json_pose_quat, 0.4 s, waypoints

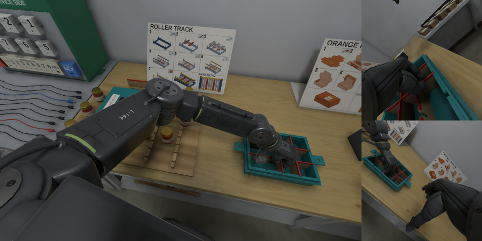R 356 -423 243, 0 0 -100, 97 25 0, 81, tips 13 -10 103, 18 89 104, 3 90 105, -11 90 102, -24 88 86. L 463 -210 46, 0 -22 -98, -17 96 -21, 0, tips 13 -33 103, 20 -43 106, 5 -43 105, -9 -36 47, -18 -35 43. Base. Head 23 52. Camera 121 27 584, 57 24 -79, 39 -92 0
{"right": {"position": [0.356, -0.423, 0.243], "rotation": [0.001, 0.610, 0.792, 0.000], "gripper": 0.081, "thumb": [0.013, -0.010, 0.103], "index": [0.018, 0.089, 0.104], "middle": [0.003, 0.090, 0.105], "ring": [-0.011, 0.090, 0.102], "little": [-0.024, 0.088, 0.086]}, "left": {"position": [0.463, -0.210, 0.046], "rotation": [0.008, 0.086, -0.990, 0.108], "gripper": 0.000, "thumb": [0.013, -0.033, 0.103], "index": [0.020, -0.043, 0.106], "middle": [0.005, -0.043, 0.105], "ring": [-0.009, -0.036, 0.047], "little": [-0.018, -0.035, 0.043]}, "base": [0.000, 0.000, 0.000], "head": [0.399, 0.909]}

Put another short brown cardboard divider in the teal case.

{"left": {"position": [0.463, -0.209, 0.045], "rotation": [0.009, 0.089, -0.990, 0.108], "gripper": 0.004, "thumb": [0.013, -0.028, 0.104], "index": [0.021, -0.049, 0.106], "middle": [0.005, -0.048, 0.105]}}
